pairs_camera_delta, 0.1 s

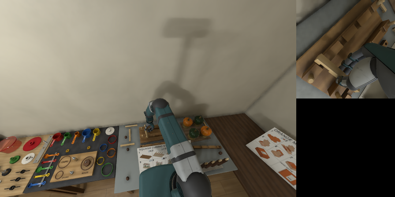R -14 330 1025, -55 75 37, 82 40 41, 12, tips 15 33 124, 24 58 125, 6 61 125. Base. Camera 1033, 0 -73 -68

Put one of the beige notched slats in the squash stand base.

position x=-2 y=+3 z=+3 rotation rx=-0.1 ry=+0.5 rz=+0.2 grip=-12 thumb thumb_x=+1 thumb_y=+10 thumb_z=-3 index index_x=-1 index_y=-5 index_z=-2 middle middle_x=+0 middle_y=-4 middle_z=-1 | base forward=+0 left=+0 turn_left=+0.0
